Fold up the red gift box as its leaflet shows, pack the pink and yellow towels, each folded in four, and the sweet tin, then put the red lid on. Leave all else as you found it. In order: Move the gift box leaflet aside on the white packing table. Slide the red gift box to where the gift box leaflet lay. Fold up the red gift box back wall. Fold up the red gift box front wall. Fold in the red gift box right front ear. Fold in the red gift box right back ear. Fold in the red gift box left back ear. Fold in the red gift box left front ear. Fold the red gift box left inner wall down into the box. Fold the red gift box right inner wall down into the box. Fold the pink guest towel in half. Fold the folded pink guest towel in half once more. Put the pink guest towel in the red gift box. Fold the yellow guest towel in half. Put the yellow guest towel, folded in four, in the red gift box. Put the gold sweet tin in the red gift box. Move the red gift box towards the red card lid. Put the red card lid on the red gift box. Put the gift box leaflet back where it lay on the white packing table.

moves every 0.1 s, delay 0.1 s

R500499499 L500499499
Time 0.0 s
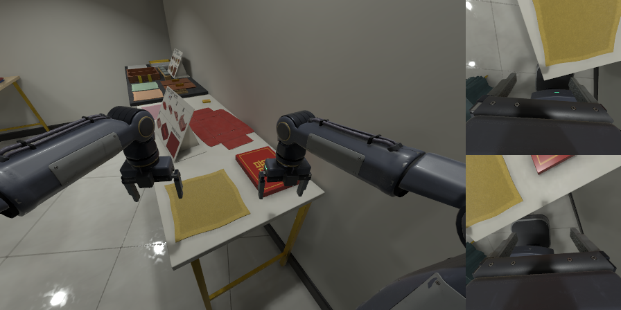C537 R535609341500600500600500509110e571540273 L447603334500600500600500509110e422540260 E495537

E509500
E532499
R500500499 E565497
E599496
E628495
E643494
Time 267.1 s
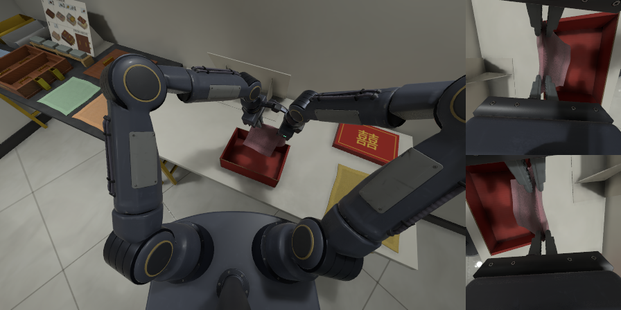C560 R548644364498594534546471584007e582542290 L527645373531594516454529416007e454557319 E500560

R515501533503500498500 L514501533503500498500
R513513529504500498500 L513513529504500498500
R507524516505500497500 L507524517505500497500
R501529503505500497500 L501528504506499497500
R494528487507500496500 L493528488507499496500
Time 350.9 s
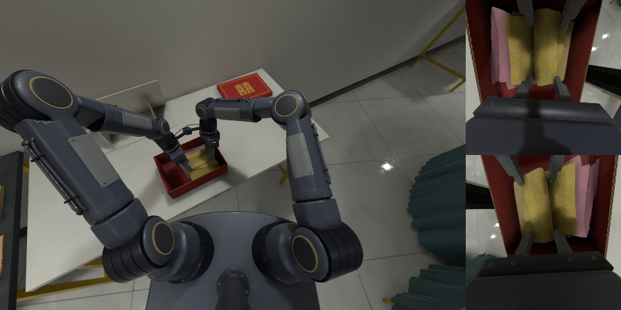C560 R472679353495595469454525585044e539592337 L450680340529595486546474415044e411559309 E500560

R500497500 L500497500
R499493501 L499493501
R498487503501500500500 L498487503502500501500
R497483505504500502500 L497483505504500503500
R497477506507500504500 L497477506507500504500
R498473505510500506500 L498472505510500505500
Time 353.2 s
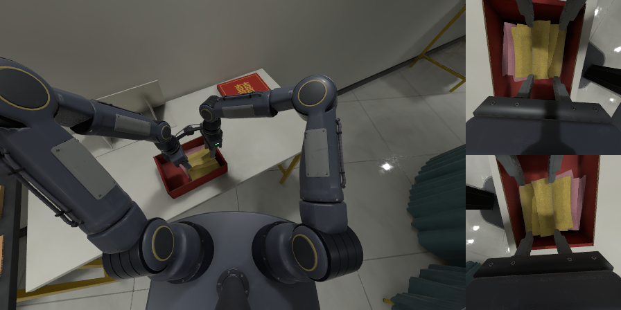C560 R475669349485598488452504588036e548578333 L453669336519598506547496412033e418545297 E500560

R513521477507500504471 L513521477507500504500
R507522487504500503500 L507521488505500502500
R502517495 L502517495503500501500
R500510499501500500500 L500510498
R499506500 L500506499
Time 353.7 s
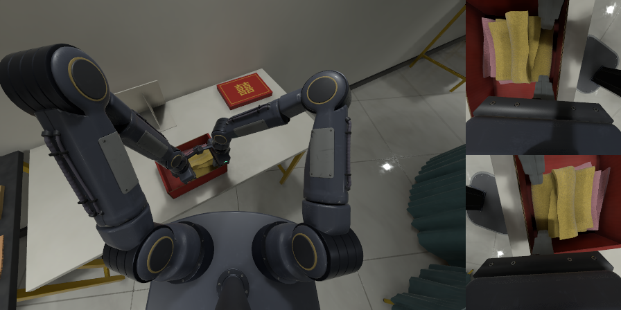C560 R479678341480598497453493588000e552573331 L457679328514598515547507412000e437544305 E500560

R499506501 L499505502
R496504507 L496504508
R493501513499500500500 L492502513499500500500
R490500517 L490500517
R490500517499500499500 L489499517499500499500
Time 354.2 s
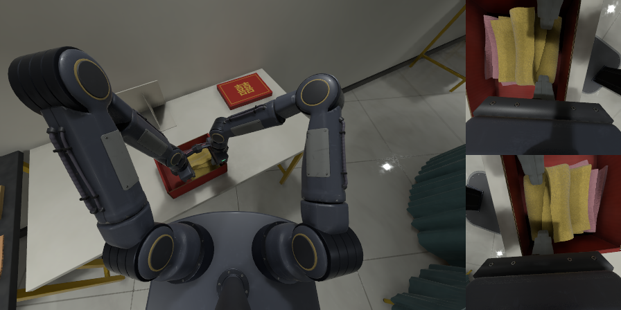C560 R477681345480598496453494588000e550576332 L455681332514598514547506412000e435547308 E500560

R489499518498500499500 L490499518498500499500
R489498518497500499500 L489499518497500499500
R489499520497500498500 L489499520497500498500
R489499519497500498500 L489499519497500498500
R489499518497500498500 L489499518497500498500
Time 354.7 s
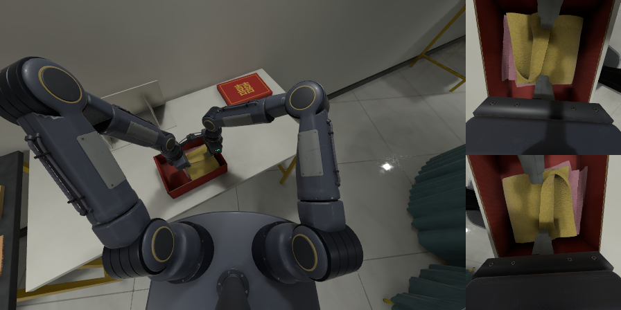C560 R470680356483598491452500588000e544585336 L448681343517598510547501412000e418553308 E500560

R491499517497500499500 L491499517497500499500
R490499517497500499500 L490498517497500499500
R491497517498500499500 L491497517497500498500
R492490514498500499500 L492490514497500498500
R494480510498500499500e491503499 L495481510
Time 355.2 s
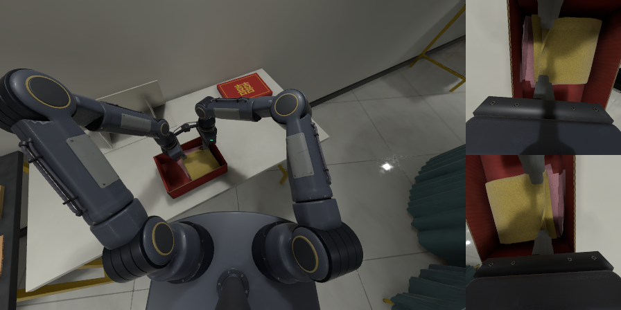C560 R466680364485598486452505588000e538591337 L444680351520598504547494412000e412558308 E500560

R498468503e500491497 L499468503
R503463496501500500500e508482496 L503463496501500501500
R504472495e508483496 L503473494
R503490497501500500500 L502490497
L501499500500500500500
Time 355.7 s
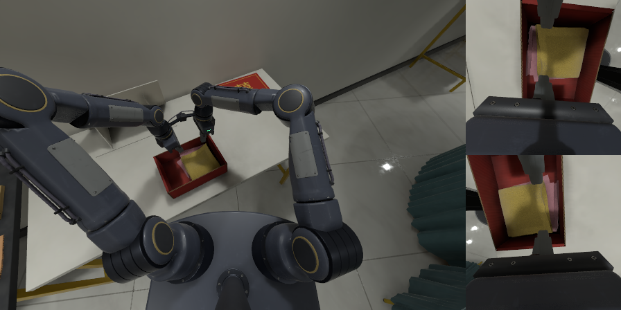C560 R465666365486598486452506588000e538586336 L443667352519598504547494412000e411551301 E500560

hold
hold
B498505499
B494514496
B489526493
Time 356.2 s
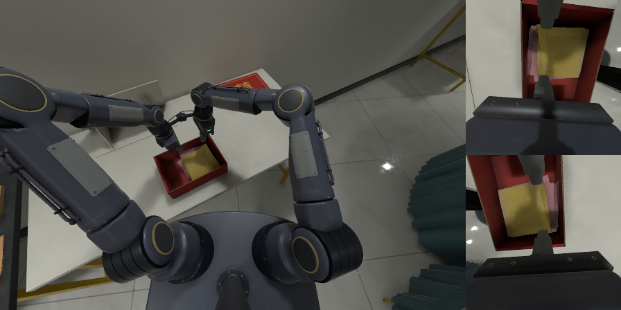C560 R465667365486598486452505588000e538586335 L443667352519598504547495412000e411551300 E500560

B485535491
B481544490
B478553487
B476559486
B474562485
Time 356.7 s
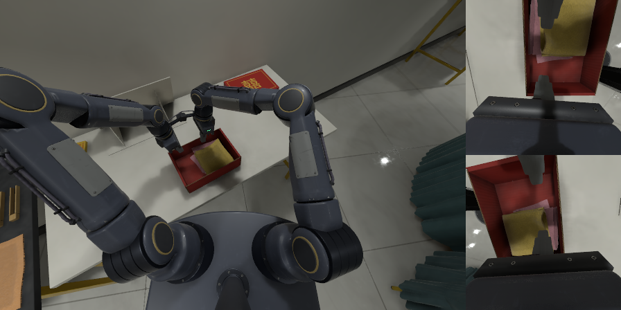C560 R465667365486598486452505588000e541586337 L443667352519598504547495412000e413551301 E500560

B473565484
B472567483
B473565484
B475560485
B477556486
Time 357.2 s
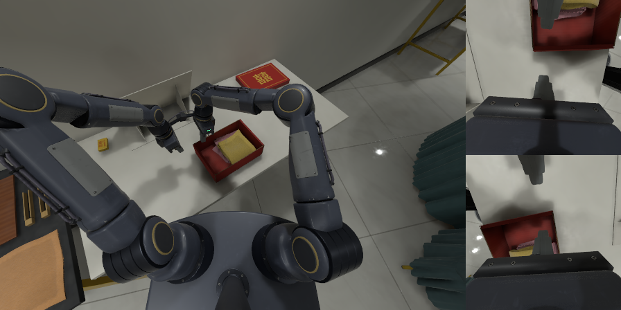C560 R466667365486598486452505588000e542586337 L443667352519598504547494412000e415551302 E500560

B480549488
L501499499 B483541490
B486532492
B491522495
B495511498
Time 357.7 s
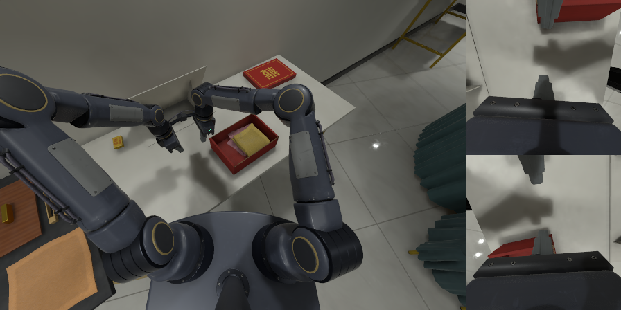C560 R466667365486598486452506588000e541586336 L444667352520598504547494412000e413551301 E500560

hold
hold
hold
hold
hold
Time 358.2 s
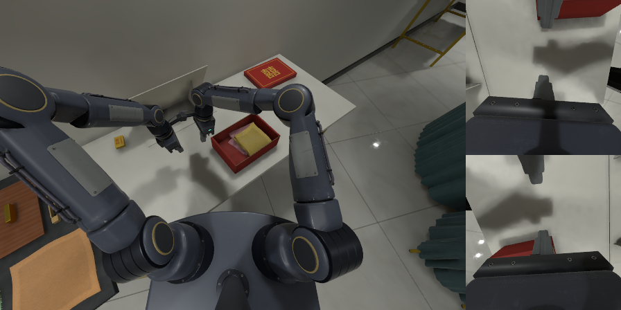C560 R465667365486598486452505588000e539586335 L443667352519598504547495412000e411551300 E500560

hold
hold
L483499495500500502540
L464498492499501503540
L453498490499501504540
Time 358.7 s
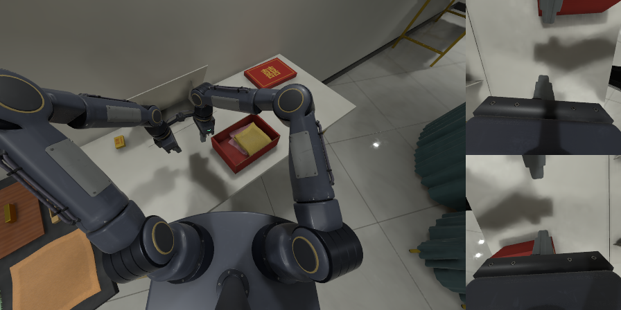C560 R465667365486598486452506588000e538586335 L439667351518598504547495412000e410551299 E500560

L455498490499501504540
L456498490500501505540
L455498490499501505540
L454498490499501505540
L455499492499501504540
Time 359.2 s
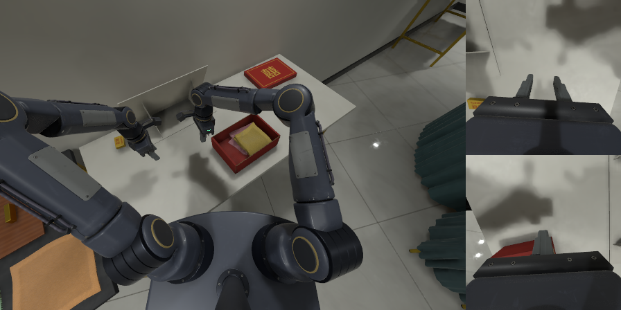C560 R465667365486598486452505588000e539586335 L415666346511599502546497411049e405550292 E500560

L455501500499501504540
L453503508499500504500
L453504512499500504500
L452504512500501504500
L452504512500501504500
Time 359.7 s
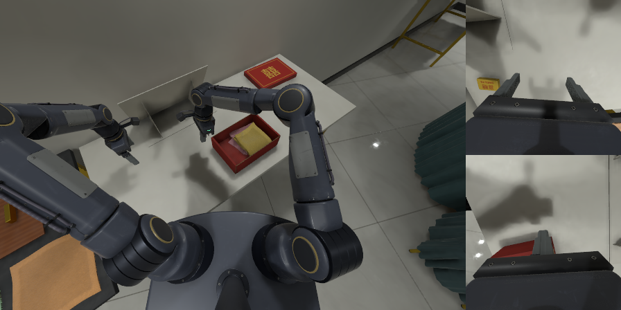C560 R466667365486598486452505588000e539586335 L391668348505600500545498411096e399554291 E500560

L454505513500501504500
L461507520
L470510527500500502500
L476511531
L477511532
